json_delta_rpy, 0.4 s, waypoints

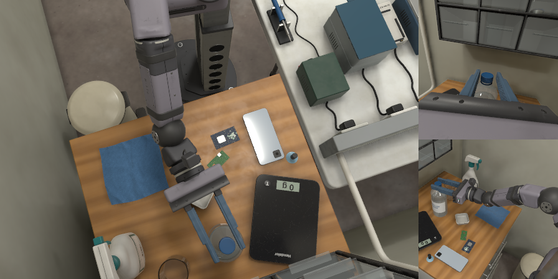R 18 772 207, -28 96 -9, 96 28 0, 48. Camera 47 695 987, -4 -20 -98, -98 18 1

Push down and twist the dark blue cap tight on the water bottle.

{"arm": {"position": {"x": -3.0, "y": 0.0, "z": -0.3}, "rotation": {"roll": 0.3, "pitch": 0.0, "yaw": 20.7}}}
